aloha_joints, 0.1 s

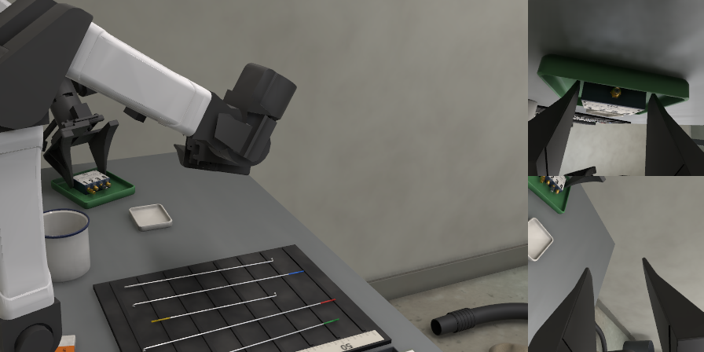R joints 17 1 121 2 28 71, 350 -35 202, 12 96 -27, 24 24 94, 50. L joints -13 -17 147 44 49 -80, 262 266 10, 24 -61 -75, 94 35 1, 68. Camera 40 -922 536, 41 82 -40, 90 -43 5
[-0.221, -0.304, 2.561, 0.760, 0.863, -1.390, 0.91, 0.295, 0.024, 2.115, 0.037, 0.495, 1.240, 0.67]

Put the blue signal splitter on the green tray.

[-0.221, -0.309, 2.559, 0.771, 0.863, -1.390, 0.91, 0.295, 0.024, 2.115, 0.037, 0.495, 1.240, 0.67]
